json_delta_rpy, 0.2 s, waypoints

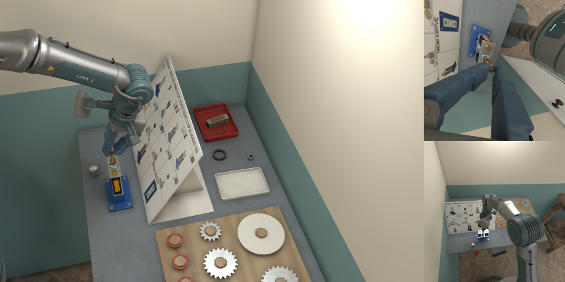R 423 321 201, -36 -3 -93, -86 -39 34, 12. Base. Camera 773 -475 1145, -6 68 -73, 99 14 4

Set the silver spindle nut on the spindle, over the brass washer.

{"arm": {"position": {"x": -2.8, "y": 7.0, "z": -13.5}, "rotation": {"roll": 0.3, "pitch": 0.3, "yaw": -0.1}, "grip": 0.12}}
